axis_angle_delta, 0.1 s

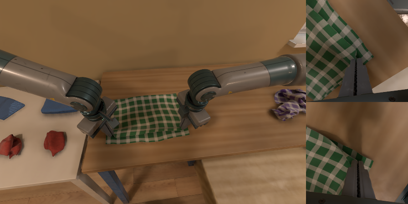R 467 -171 871, 17 1 -98, -93 -32 -17, 2. L 462 137 872, 18 -1 -98, -82 56 -15, 2. Base. Head -6 46. Camera 136 -8 1374, 69 -7 -72, -10 -100 0

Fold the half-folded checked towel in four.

right position: -0.1 -0.2 0.0; rotation: -0.95 0.14 0.28 0.7; gripper: 0.0
left position: -0.1 0.2 -0.1; rotation: 0.97 0.14 0.19 0.6; gripper: 0.0
base: 0.0 0.0 0.0
head: 0.0 -0.1
